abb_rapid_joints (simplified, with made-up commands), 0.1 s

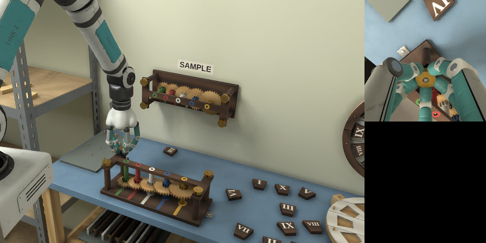R joints 20 31 115 0 35 89, 507 -162 124, -1 0 -100, -32 -95 0, 21, tips 0 -18 147, 18 -6 147, 11 16 146, -10 15 146, -18 -6 146. Torso joints 778. Base. Camera -422 -462 688, 90 10 -43, 14 -99 6
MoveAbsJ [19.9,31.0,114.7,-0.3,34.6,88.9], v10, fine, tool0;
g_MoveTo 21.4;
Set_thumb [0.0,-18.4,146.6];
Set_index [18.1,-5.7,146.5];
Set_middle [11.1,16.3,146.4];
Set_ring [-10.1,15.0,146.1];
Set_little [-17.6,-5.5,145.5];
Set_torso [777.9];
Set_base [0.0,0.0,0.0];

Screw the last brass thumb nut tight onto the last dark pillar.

MoveAbsJ [19.8,30.9,114.7,-0.6,34.3,115.2], v20, fine, tool0;
g_MoveTo 6.7;
Set_thumb [0.0,0.2,135.9];
Set_index [-6.9,1.6,130.5];
Set_middle [-2.6,-6.5,130.3];
Set_ring [4.1,-5.7,130.6];
Set_little [4.5,2.7,130.6];
Set_base [-0.1,0.1,0.0];
